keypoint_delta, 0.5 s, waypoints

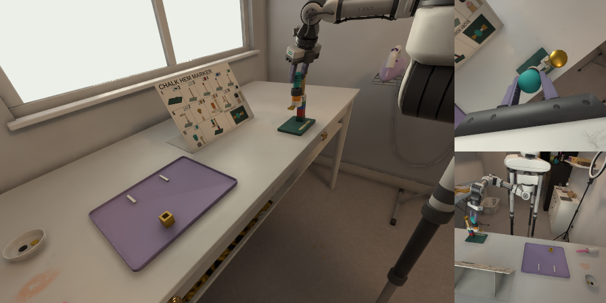R 247 212 847, -9 94 33, 93 -4 37, 38. Base. Camera 436, -6 52 85, 99 11 0

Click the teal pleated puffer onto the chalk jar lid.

R499510498511499506494499499 B500500500
